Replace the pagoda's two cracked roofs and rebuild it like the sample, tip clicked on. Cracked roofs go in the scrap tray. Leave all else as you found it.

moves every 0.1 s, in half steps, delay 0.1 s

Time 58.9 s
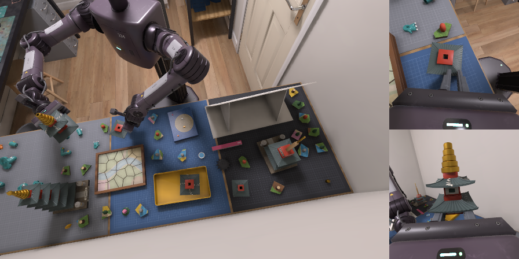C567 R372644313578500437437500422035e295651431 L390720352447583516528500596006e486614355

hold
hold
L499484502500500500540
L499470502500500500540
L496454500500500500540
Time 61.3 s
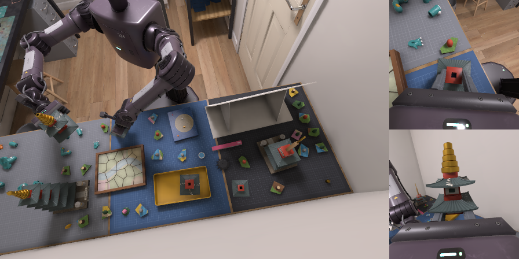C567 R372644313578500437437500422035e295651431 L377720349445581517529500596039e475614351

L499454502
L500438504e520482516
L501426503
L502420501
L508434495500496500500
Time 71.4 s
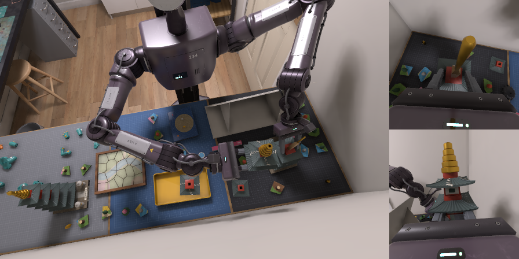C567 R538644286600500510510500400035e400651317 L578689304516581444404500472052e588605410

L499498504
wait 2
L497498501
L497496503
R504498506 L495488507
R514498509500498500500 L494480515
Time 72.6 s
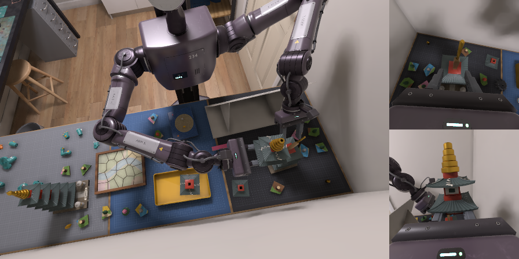C567 R549644291599500514514500401035e409651315 L577675313515581443403500474052e589606424

R539498521500494500500 L547442539494514498500
R539496521500496500500 L558442540494516498500e525568560
R538498523500496500500 L559442541494516498500e521570548
R537498522500494500500 L554446537494514498500
R537496520501494498500 L546454532494512498500
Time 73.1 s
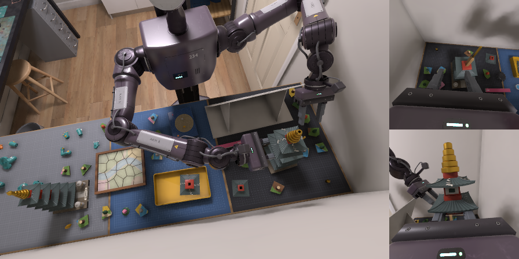C567 R560644297598500519519500402035e420650315 L593660324507577436401500488052e594624440

R537496520501496498500 L531468524496510499500
R539498521500496500500 L518480515498506499500
R539496521500496500500 L507490509
R537496522500494500500
R537498522501494498500
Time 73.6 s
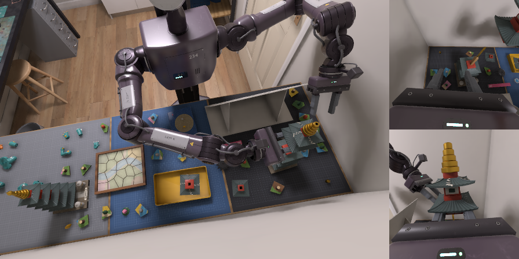C567 R571644302597500523523500403035e430650316 L598655327504576435400500493052e595628442

R537498520501496498500
R534500519500496500500
R526504516498496499500
R513510511
R502512505
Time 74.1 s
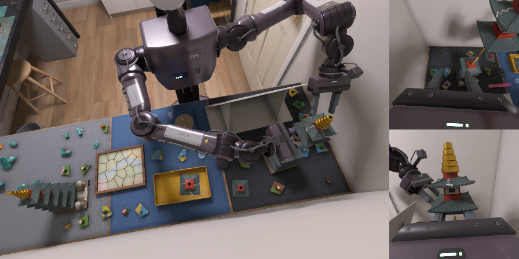C567 R581645306596500528528500404035e441649319 L598655327505576435400500493052e595628442

hold
R497500503
R497498503
hold
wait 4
L496498505
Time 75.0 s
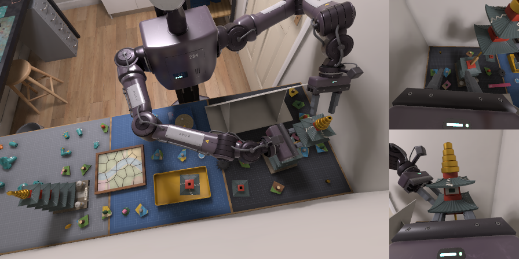C567 R581647306596500528528500404035e441650319 L598655327505576435400500493052e595628442

hold
L497498503
hold
R497500501
R497504501500498500500
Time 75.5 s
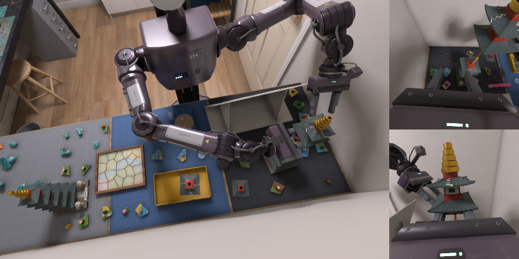C567 R581647306596500528528500404035e441650319 L598655327505576435400500493052e595628442

R497510501
R497514501
R497518503
R497520503
R497528503
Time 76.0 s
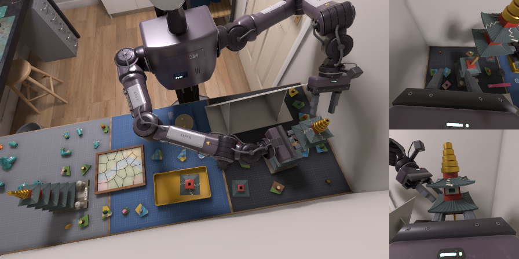C567 R581652306596500528528500404035e442653319 L598655327505576435400500493052e595628442

R497538503
R497546501
R497548501
R497550503
R497550503
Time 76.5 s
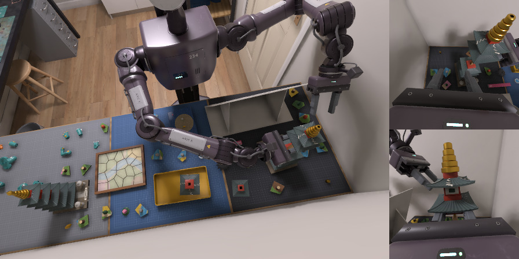C567 R581663306596500528528500404035e442658320 L598655327505576435400500493052e595628442

R497550503
R497548501
R497546501
R495546502
R495536502
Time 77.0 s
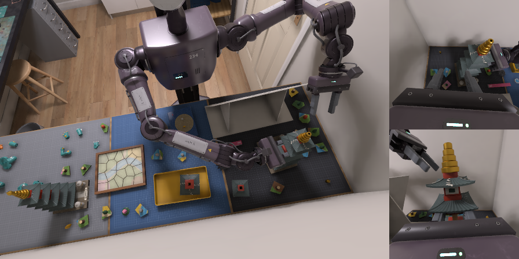C567 R581677306596500529529500404035e444665322 L598655327505576435400500493052e595628442

R497526501
R497516501500500500516
R497510503
R497504503
R497500501
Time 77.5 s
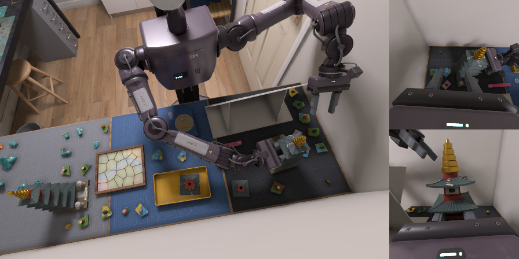C567 R581685306596500529529500404035e445668324 L598655327505576435400500493052e595628442

hold
hold
hold
hold
hold
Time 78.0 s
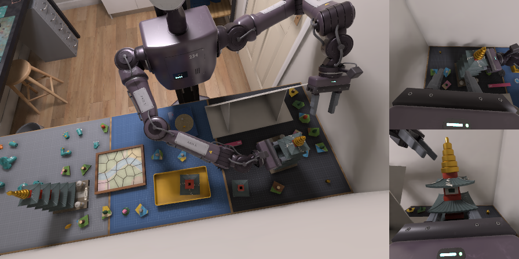C567 R581685306596500529529500404051e445668324 L598655327505576435400500493052e595628442

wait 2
R489500500
R480504497
R462502492
R445498488
R436496483
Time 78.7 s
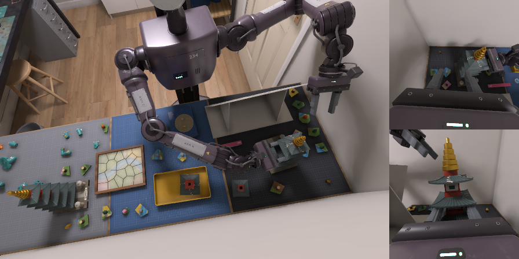C567 R576686305596500528528500404051e438669321 L598655327504576435400500493052e595628442

R438490483
R457470490
R476448495
R489426500
R499416504
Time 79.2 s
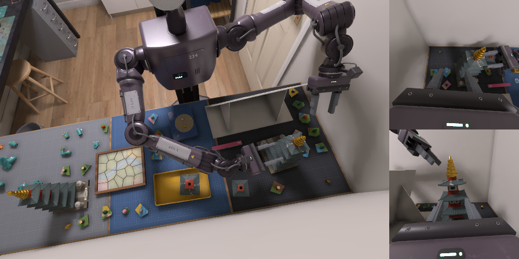C567 R564680301596500528528500404051e428666318 L597655327505576435400500493052e595628442

R514432507
R530458511
R542478513
R548492515
R541498515
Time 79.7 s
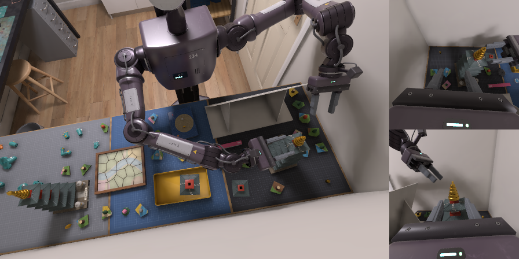C567 R572665303596500529529500404051e435659318 L598655327505576435400500493052e595628442

R533498514500500500460
R526498512500500500460
R520498510500500500460
R509498505
R501498503500502500460
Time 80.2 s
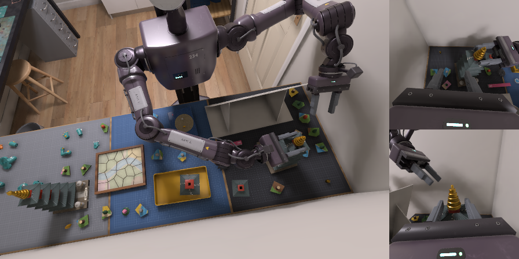C567 R580665306596500529529500404049e442659320 L598655327505576435400500493052e595628442

R496498500500502500466
hold
R497498501
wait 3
R497490501
R497480503
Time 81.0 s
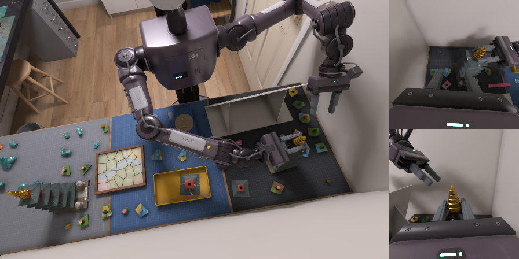C567 R581665306596501528528500404033e442658320 L598655327505576435400500493052e595628442

R497464503
R497452503
R497438503
R495432502
R489442500499502497500
